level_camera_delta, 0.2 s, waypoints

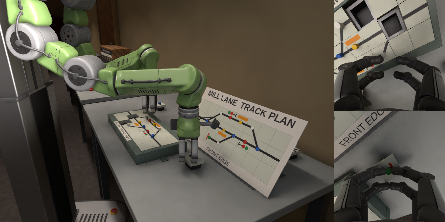R 60 393 630, 0 100 0, -7 0 -100, 8, tips 18 -13 130, 18 11 130, -18 6 129, -18 -6 129. L -79 360 970, 0 100 0, 6 0 100, 23, tips 18 20 131, 18 -19 131, -18 -18 130, -18 17 130. Base. Camera 423, -1 34 94, 100 2 0

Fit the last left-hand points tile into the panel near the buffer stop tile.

R498488501500502500492t500506497i500491495m500494496r500507495 L511486545501481500501i500499500m500498500r500502500 B500500500
